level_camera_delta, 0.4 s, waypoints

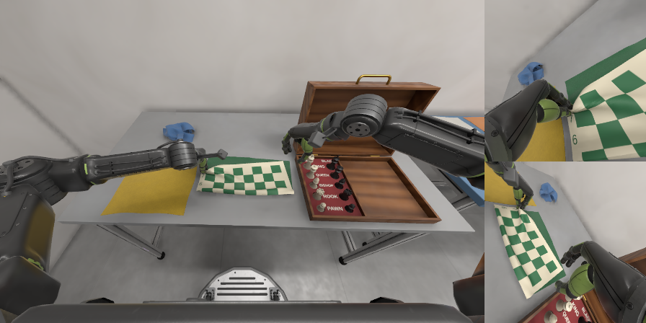R 166 376 357, -1 100 1, -56 -1 83, 37, tips 15 20 124, 24 73 125, 6 73 125, -10 40 66, -21 39 60. L -153 504 396, 0 100 0, 12 0 -99, 0, tips 13 -44 125, 24 -51 126, 6 -50 127, -10 -43 56, -22 -42 51. Base. Head 0 49. Camera 531, 0 75 66, 100 0 0

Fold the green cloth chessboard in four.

R500500500500500500501t500500500r500500499l500500500 L504499512500503500501t505467485i495518492m498517490r500500500l500500500 B500500500
